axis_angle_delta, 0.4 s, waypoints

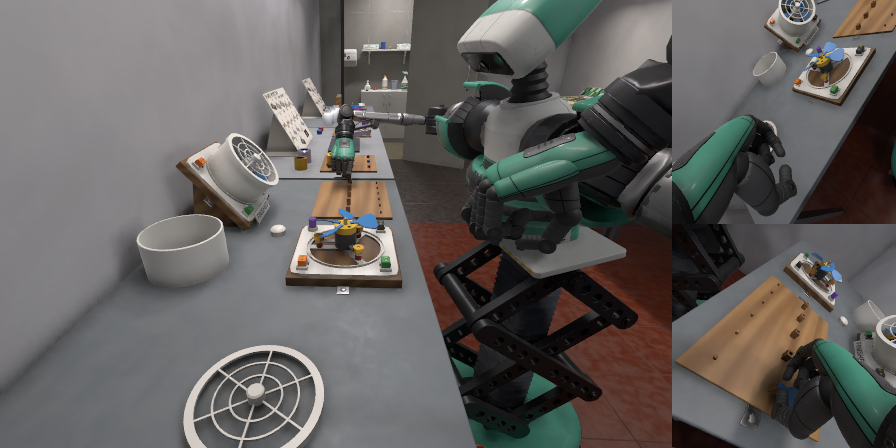R 369 -430 873, 0 1 -100, 17 99 1, 3, tips 18 34 106, 18 61 107, 6 43 74, -10 40 66, -21 39 60. L 306 358 1048, 0 0 -100, -81 58 0, 4, tips 17 -33 106, 18 -60 108, 7 -43 74, -10 -40 66, -21 -39 60. Camera 523 656 1237, -9 -90 -43, -99 11 -1

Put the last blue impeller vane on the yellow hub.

right position: 0.1 0.0 0.0; rotation: 0.08 -1.00 0.01 0.6; gripper: 0.0; thumb: 0.0 0.4 0.0; index: 0.0 -0.5 0.0; middle: 0.0 0.0 0.0; little: 0.1 0.0 -0.1
left position: 0.0 -0.1 0.0; rotation: 0.11 0.91 -0.40 0.1; gripper: 0.3; thumb: 0.0 0.1 0.0; index: 0.0 0.0 0.0; middle: 0.0 0.0 0.0; ring: 0.0 0.0 0.0; little: -0.1 0.0 -0.1
